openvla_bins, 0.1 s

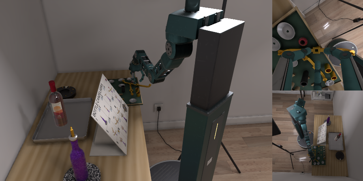R 3 -76 1744, 7 86 50, 57 38 -73, 43, tips 0 -30 153, 25 15 152, -26 15 152. Base. Camera 901, -2 -85 -52

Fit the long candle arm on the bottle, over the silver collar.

128 133 131 128 128 128 74 128 128 128 128 128 128 128 128 128 128 128 128
